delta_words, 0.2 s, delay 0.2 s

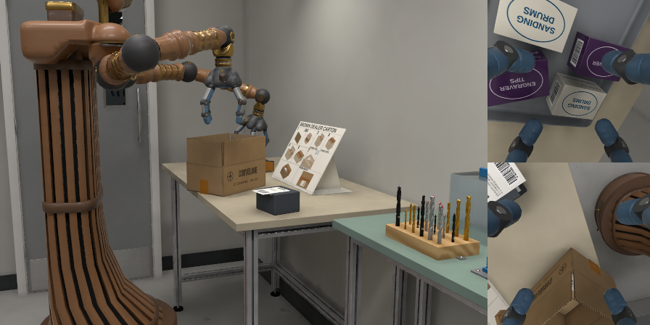R -72 138 1854, 0 100 0, -71 0 70, 132, tips 0 -76 179, 75 0 179, 0 76 179, -75 0 179. L 31 356 2778, -23 94 25, -97 -24 1, 97, tips 0 58 178, 59 0 179, 0 -58 179, -59 0 179. Base. Camera 467, 0 16 99, 100 0 0

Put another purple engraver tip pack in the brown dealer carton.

R right 0 open 1t500500500i500500500m500500500r499500500 L right 1 down 35 cw 1 close 7t500495500i494500500m500506500r505500500
